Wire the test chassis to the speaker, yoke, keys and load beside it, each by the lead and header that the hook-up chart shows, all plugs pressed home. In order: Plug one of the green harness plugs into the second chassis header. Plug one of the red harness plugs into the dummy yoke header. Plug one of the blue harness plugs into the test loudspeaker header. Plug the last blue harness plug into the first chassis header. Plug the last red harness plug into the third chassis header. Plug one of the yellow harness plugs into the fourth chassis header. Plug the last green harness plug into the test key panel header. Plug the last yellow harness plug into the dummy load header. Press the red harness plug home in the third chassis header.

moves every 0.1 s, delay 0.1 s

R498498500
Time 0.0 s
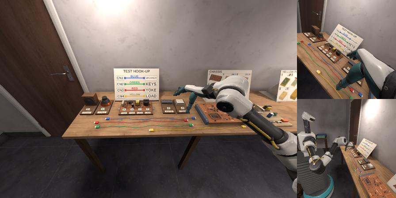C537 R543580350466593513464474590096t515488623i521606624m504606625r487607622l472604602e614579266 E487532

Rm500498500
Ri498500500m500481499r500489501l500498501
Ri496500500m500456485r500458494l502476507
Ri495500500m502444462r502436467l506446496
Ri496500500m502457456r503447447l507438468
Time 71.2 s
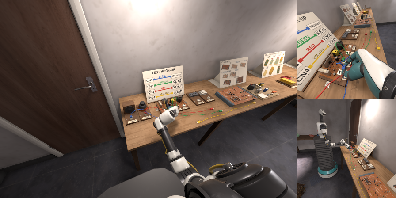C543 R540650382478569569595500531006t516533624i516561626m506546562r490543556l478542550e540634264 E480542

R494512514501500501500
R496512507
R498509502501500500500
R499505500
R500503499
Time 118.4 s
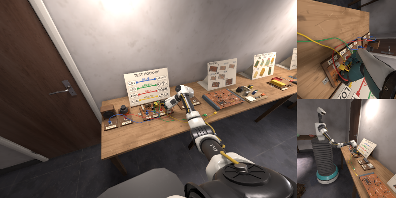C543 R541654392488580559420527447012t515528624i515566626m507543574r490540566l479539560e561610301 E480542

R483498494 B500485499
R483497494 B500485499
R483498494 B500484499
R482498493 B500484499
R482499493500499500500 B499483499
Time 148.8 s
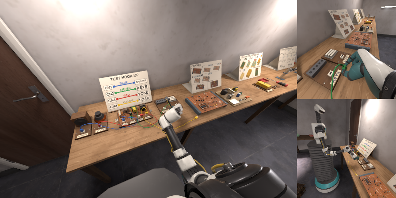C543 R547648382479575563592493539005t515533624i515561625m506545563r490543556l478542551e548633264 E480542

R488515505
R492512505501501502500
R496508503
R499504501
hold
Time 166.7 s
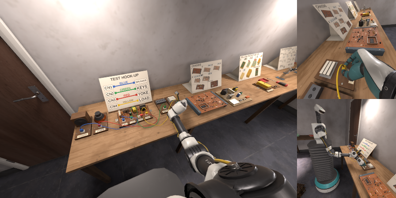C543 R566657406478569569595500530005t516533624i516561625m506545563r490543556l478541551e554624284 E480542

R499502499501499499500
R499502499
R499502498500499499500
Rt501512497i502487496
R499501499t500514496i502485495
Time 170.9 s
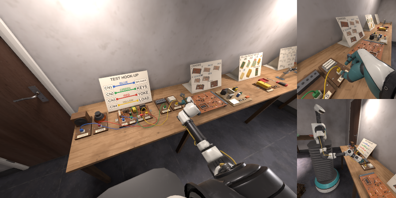C543 R568642393469574559578484561012t516528624i515566625m507543571r490540564l478540558e578621269 E480542

R487487489498472489500m500500502l501499501
R486489489498473489500m500500502
R485491490498473488500
R483492490498472488500
R481493491498472488500
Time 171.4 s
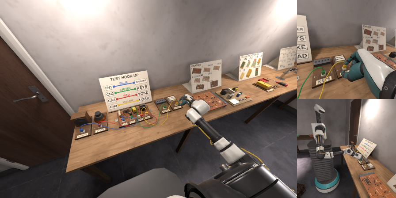C543 R561636386461585536530474592012t515528625i515566625m507543574r490540566l479539560e593610268 E480542

R480493491498472488500
R478492490498472489500
R476493488498474489500
R475493486499479491500
R476493487499486494500
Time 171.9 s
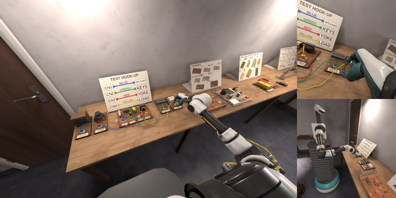C543 R552634381466593517482476596012t515528625i515566625m507543574r490540566l479539560e597604273 E480542

R485495491499493497500
hold
R499499499
hold
hold
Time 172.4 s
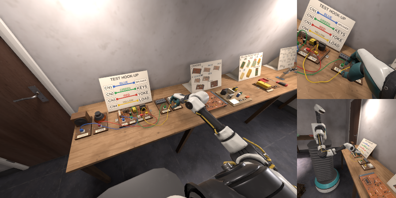C543 R544632376471595510464480591012t515528625i515566625m507543574r490540566l479539560e595605275 E480542

hold
hold
R498499500
hold
hold
hold
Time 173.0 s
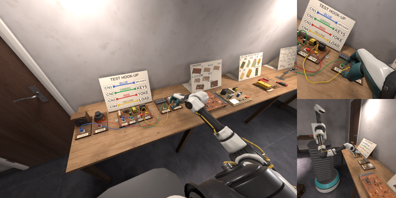C543 R544633376471595510464480591012t515528625i515566625m507543574r490540566l479539560e594606275 E480542

B500503500
B500513500
B501526500
B501539500
B501550500
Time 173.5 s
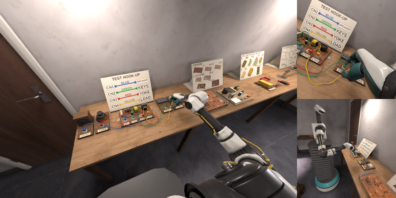C543 R542633376470595510465480591012t515528625i515566625m507543574r490540566l479539560e593606275 E480542

B501558500
B501562500
B501561500
B501557501
B501551501
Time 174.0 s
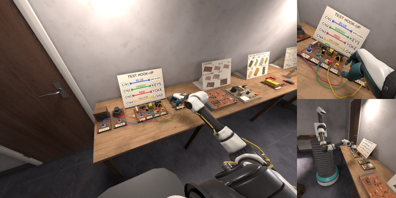C543 R544632376471595510464480591012t515528625i515566625m507543574r490540566l479539560e598606276 E480542

B501541500
B501528500
B500515500
hold
hold
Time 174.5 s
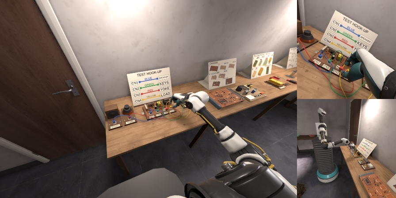C543 R545633377471595510464480591012t515528625i515566625m507543574r490540566l479539560e597605276 E480542

hold
hold
hold
hold
hold
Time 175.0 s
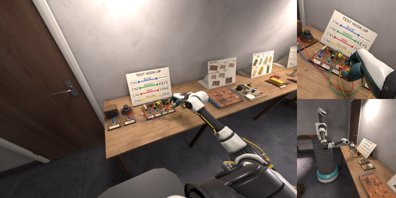C543 R544633376471595510465480591012t515528625i515566625m507543574r490540566l479539560e594606275 E480542

hold
hold
hold
R497506504499501499500
R495514509498502498500
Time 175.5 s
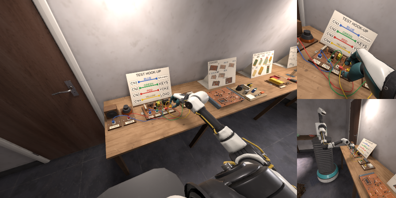C543 R544633376471595510465480591012t515528625i515566625m507543574r490540566l479539560e594606275 E480542

R493522514496504497500
R493526517494505496500
R491528520493506496500
R491526521494507496500
R492522519495506496500
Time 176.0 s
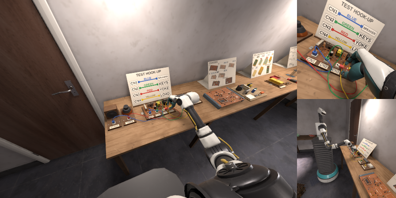C543 R541646385476597502472491595012t515528625i515566625m507543574r490540566l479539560e575617282 E480542

R494518516496504496500
R495512512498502497500
R496508507499502498500
R498503503
hold
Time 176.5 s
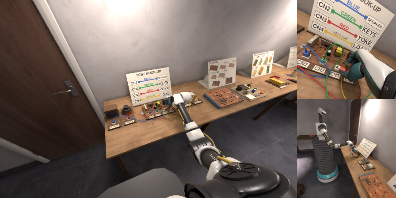C543 R539654392481598498477497597012t515528625i515566625m507543574r490540566l479539560e561619290 E480542

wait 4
R500498498
hold
hold
hold
R499501498
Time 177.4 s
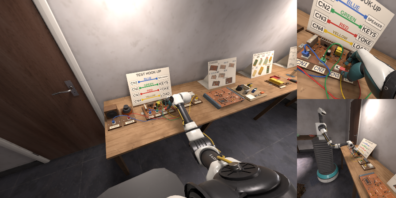C543 R540654392481598498477497597012t515528625i515566625m507543574r490540566l479539560e560619290 E480542

R499504498
R499507498
R500507498501500500500r501499500
R500506498
R501504498
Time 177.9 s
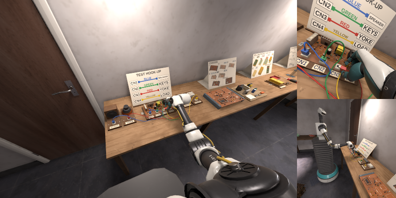C543 R540657392481598499477496597012t515528625i515566625m507543574r490540566l479539560e560620289 E480542

R501503499
hold
Rr500500499
R499500498r499500499
hold
hold
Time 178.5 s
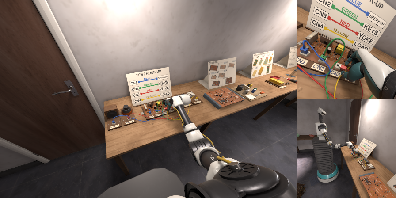C543 R540659392481598499477496597012t515528625i515566625m507543574r490540566l479539560e560620289 E480542

hold
Rt500507500i500495500
hold
Ri501495500
Rt500506499i501495500
Rt500506499i501495500
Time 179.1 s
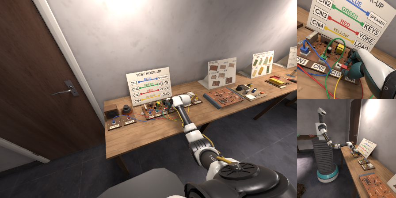C543 R540659392481598499477496597003t515534625i516561625m507543574r490540566l479539560e560620289 E480542

Rt500504500i500495500
Rt501506498i501494498
Rt501512496i502488496m500500497r500500497l500500498
Rt502518494i503483494l501500497
Rm500500497
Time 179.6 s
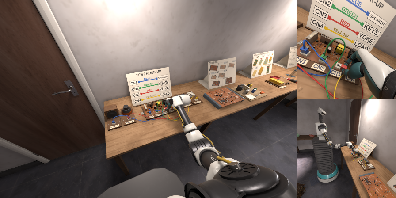C543 R540659392481598499477496597000t515536625i516559626m507543573r490540565l479539559e560620289 E480542

Rm500500497r500500497l501501497
Rm500500497
R500497499m500500497r500500497l500500498
R500495499m500500497r500500497l500500498
R499492499
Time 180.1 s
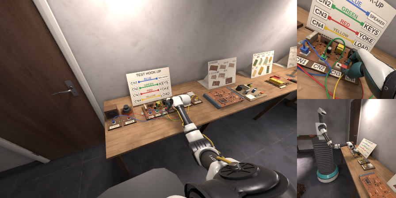C543 R540659392481598499477497597000t515537625i516559626m507543568r490540561l479539555e560620289 E480542

R499490499m500500497r500501497l500501498
R499488499
R499488499m500500497r500501498l500501498
R500490499
hold
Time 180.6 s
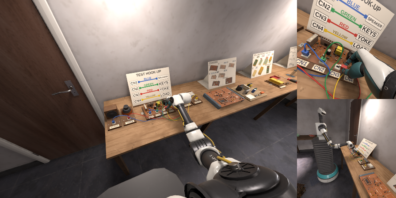C543 R540655392481598499477496597000t515537625i516559626m507544564r490541558l478541552e561619289 E480542

Rm500501499r500501499l500501499
R499498499
hold
Rr500501499
R499498499501499497500
R499498499503499493500
R498498499504499488500
